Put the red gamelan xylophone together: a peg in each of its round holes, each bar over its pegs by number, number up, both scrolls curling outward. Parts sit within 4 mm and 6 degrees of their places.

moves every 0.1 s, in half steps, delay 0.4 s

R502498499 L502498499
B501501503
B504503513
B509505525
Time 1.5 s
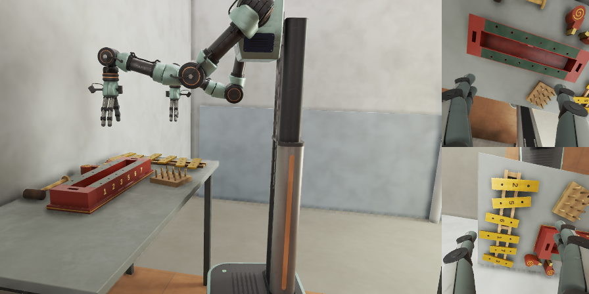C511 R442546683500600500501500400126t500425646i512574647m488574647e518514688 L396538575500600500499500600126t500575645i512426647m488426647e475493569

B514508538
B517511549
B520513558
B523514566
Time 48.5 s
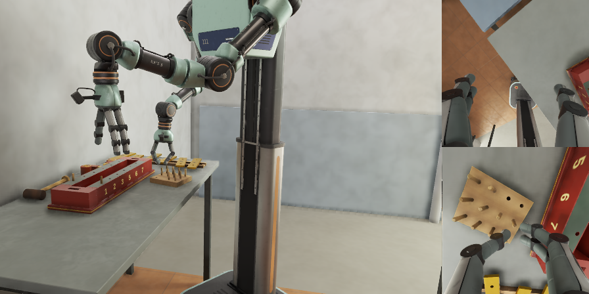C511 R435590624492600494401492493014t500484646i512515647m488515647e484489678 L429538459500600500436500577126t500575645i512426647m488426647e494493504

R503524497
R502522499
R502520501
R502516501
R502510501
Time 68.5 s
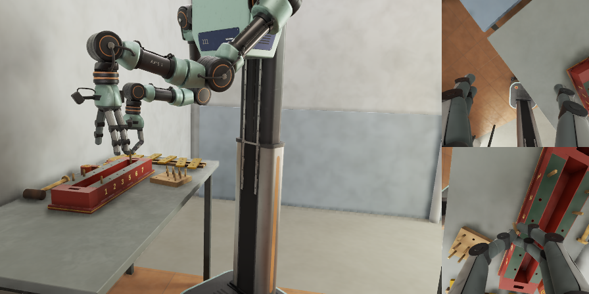C511 R407569576494600494402493484000t500495645i512510647m488502644e468515631 L429538459500600500436500577126t500575645i512426647m488426647e494493504

R495524496
R501516502
R501512502
R501508502
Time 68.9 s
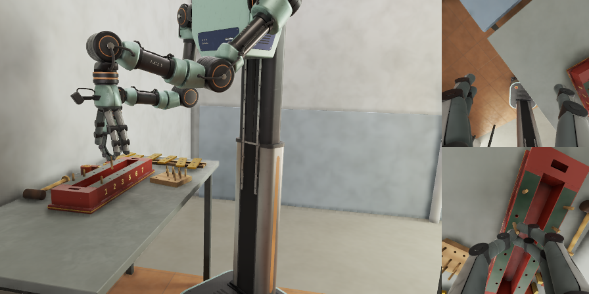C511 R395574566494600494402493484000t500495645i512510647m488502644e460515621 L429538459500600500436500577126t500575645i512426647m488426647e494493504

R501506502
R501504502
R501502502
hold
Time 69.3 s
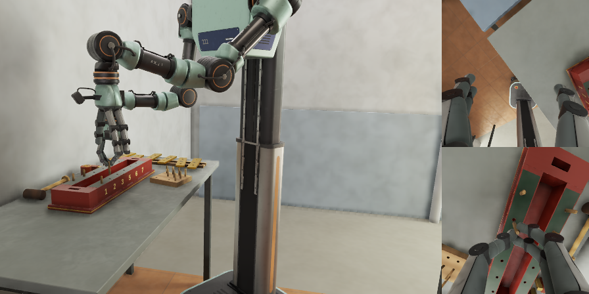C511 R394578567493600493402492484000t500495645i512510647m488502644e460515621 L430538459500600500436500577126t500575645i512426647m488426647e494493504

hold
hold
hold
hold
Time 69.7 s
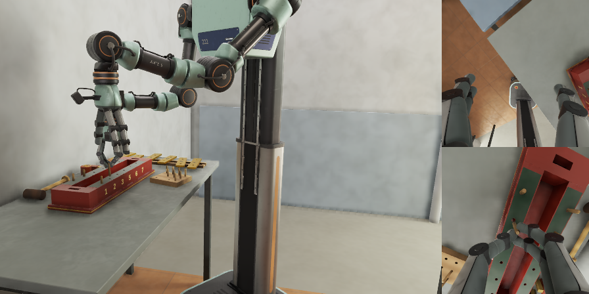C511 R394579567493600493402492484000t500495645i512510647m488502644e460515621 L429538459500600500436500577126t500575645i512426647m488426647e494493504

hold
R505502497498500506500
R507506496495500509500
R509506497496500507500
R505506497
R502506499499500504500t500513494i500481491
R502506501499500502500
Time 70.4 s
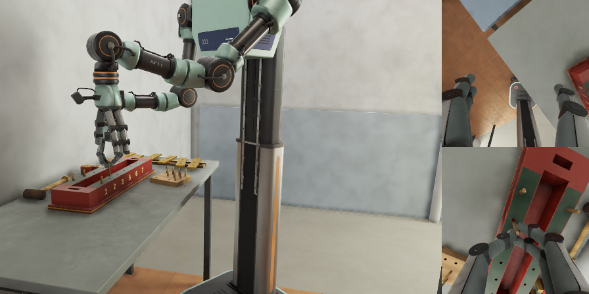C511 R394580566491599493402490484000t500495645i512510647m488502644e462516622 L429538459500600500436500577126t500575645i512426647m488426647e494493504

R504508501
R502508501
hold
R503506503
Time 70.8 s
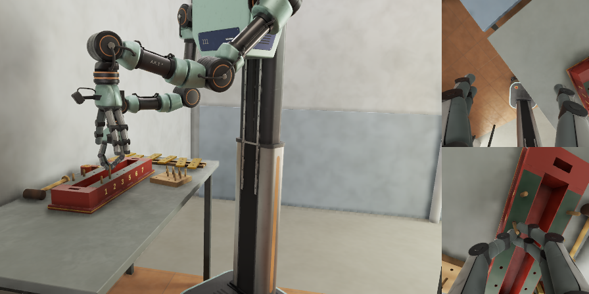C511 R395581566488599491402486484000t500494645i512510647m488502644e464516622 L429538459500600500436500577126t500575645i512426647m488426647e494493504

hold
hold
R503502503t500510496i500486494m500495498
R504498501t500503498i500495498m500498499
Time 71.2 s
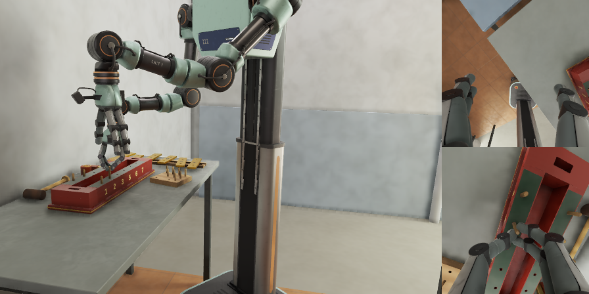C511 R395582566488599491402486484000t500495645i512510647m488502644e463516622 L430538459500600500436500577126t500575645i512426647m488426647e494493504

Rt500499500i500501500m500501500
R502500501t500498500i500502500m500502500
Rt500497500i500503500m500504500
R502498501t500496500i500503500m500504500
R502494501t500491500i500506499m500508501
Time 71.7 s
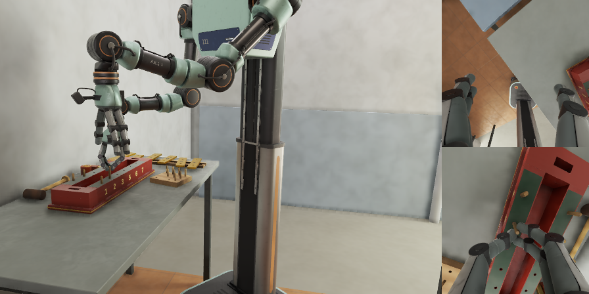C511 R395582566488599491402486484000t500494645i512511647m488502644e464516622 L429538459500600500436500577126t500575645i512426647m488426647e494493504

R502490501t500493500i500503499m500508502
R501478502500500494500i500500499m500507502
R499466502502500486500i500498500
R490468497504498480500
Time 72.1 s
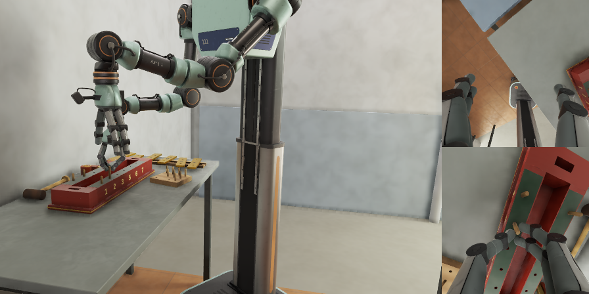C511 R395582566488599491402487484003t500490645i512514647m488506644e464516621 L429538459500600500436500577126t500575645i512426647m488426647e494493504

R484480491506498475500
R478494489504498472500
R478502489504498474500
R488504492504498480500
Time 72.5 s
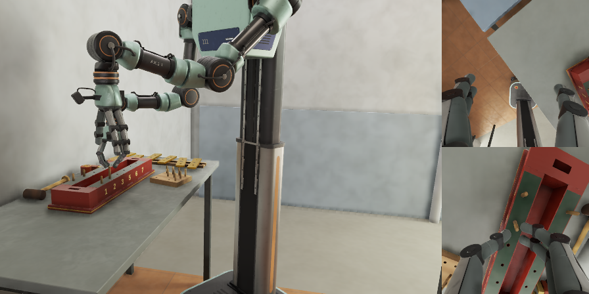C511 R395577566495600492402493484014t500484645i512516646m488514646e458515621 L430538459500600500436500577126t500575645i512426647m488426647e494493504

R497506497503500489500m500501500
R501510502501500496500
R505512504
R505516504
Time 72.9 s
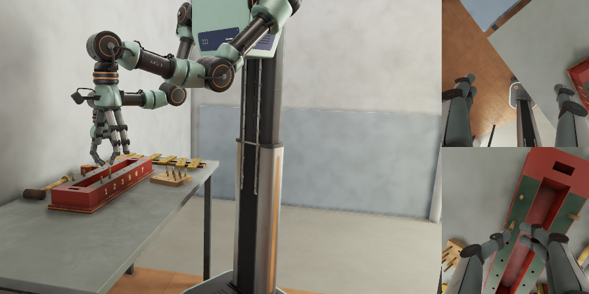C511 R391577563514599495402513482013t500484645i512515646m488514646e445512615 L429538459500600500436500577126t500575645i512426647m488426647e494493504

R507522504
R507528506
R505528506502500501500t500498502
R503526505t500497503
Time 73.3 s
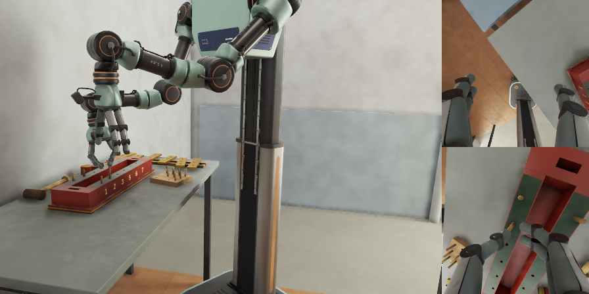C511 R391579564517598496403516482013t500484645i512515646m488515646e444512614 L430538459500600500436500577126t500575645i512426647m488426647e494493504

Rt500496504
Rt500494504
Rt500494504
Rt500493505
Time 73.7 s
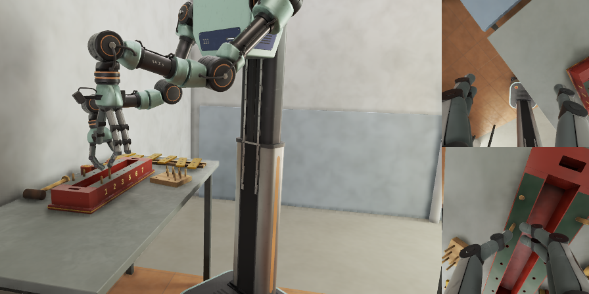C511 R391580564517598496403516482011t500487643i512515646m488515646e444511613 L430538459500600500436500577126t500575645i512426647m488426647e494493504

R505524506t500492505
R505526506
Rt500493504
hold
